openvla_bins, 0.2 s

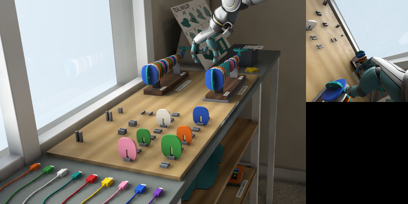R 164 -131 1240, 18 82 54, -91 -7 41, 30, tips 13 10 104, 13 68 105, 5 37 63. Base. Camera 457, -6 -94 -34

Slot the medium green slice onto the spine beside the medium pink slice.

107 144 100 128 129 129 96 128 128 128 128 128 128 128 128 128 128 128 128
